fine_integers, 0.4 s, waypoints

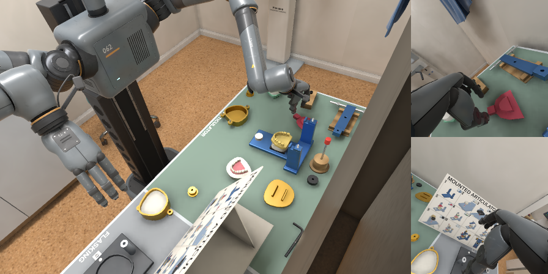R 469 -379 309, -1 0 -100, 98 -17 -1, 96, tips 17 -13 122, 29 106 123, 6 107 125, -18 107 121. L 648 260 62, 1 4 -100, -10 -99 -4, 19, tips 17 -22 124, 26 -71 125, 6 -44 75, -13 -40 67. Base. Camera 889 -471 766, -47 47 -75, 80 59 -14
46860,-37898,30914,-24021,-20144,59,9600,1685,-1272,12193,2906,10598,12349,560,10701,12461,-1797,10681,12108,64821,26045,6191,-30980,1572,-62,1925,1680,-2171,12362,2570,-7085,12464,560,-4406,7477,-1308,-3996,6653,0,0,0

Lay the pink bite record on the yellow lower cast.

46876,-37914,30902,-24018,-20144,58,9600,1682,-1267,12195,2905,10593,12350,560,10697,12462,-1797,10676,12109,64810,26322,3839,-31048,1708,-136,1935,1686,-2187,12369,2569,-7076,12477,560,-4408,7467,-1312,-3996,6663,19,0,-1
